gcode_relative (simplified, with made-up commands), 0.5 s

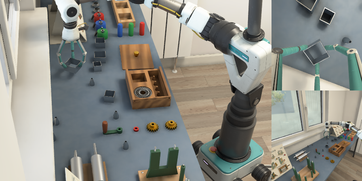R 644 -529 66, 0 0 -100, 47 88 0, 63, tips 0 -39 199, 30 17 199, -34 22 199. Base. Camera 1342 974 1287, -44 -62 -64, -83 56 3

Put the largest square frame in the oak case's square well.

G91 G1 X-73.2 Y80.1 Z21.5 A0.4 B-2.1 C12.1 S48.5
